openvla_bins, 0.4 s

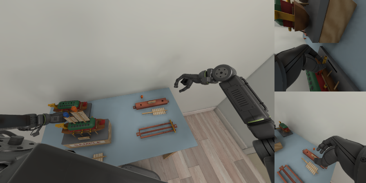R 221 -18 599, -45 70 55, -42 -71 56, 22, tips 13 22 104, 20 57 106, 5 57 105, -8 33 56, -18 33 50. L -480 176 755, -15 7 99, -99 -1 -15, 0, tips 13 -31 104, 14 -47 106, 6 -37 56, -8 -35 49, -18 -35 45. Base. Head 15 52. Camera 789, 0 -61 -79

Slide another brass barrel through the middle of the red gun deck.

128 128 128 128 128 128 69 128 128 128 128 128 128 128 128 128 128 128 128 128 128 128 127 127 128 138 130 131 0 128 128 128 128 128 128 128 128 128 128 128 128 128 128 128 128 128 128 128 128
